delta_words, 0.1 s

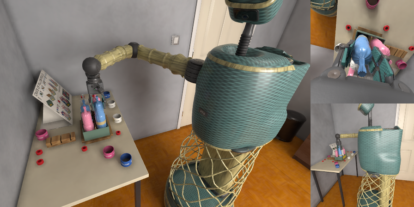R -302 515 770, 0 100 -1, -91 0 -41, 49. Base. Camera 737, 3 54 84, 100 -5 0

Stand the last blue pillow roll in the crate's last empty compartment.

R down 31 tipaway 0 close 10 B500500500
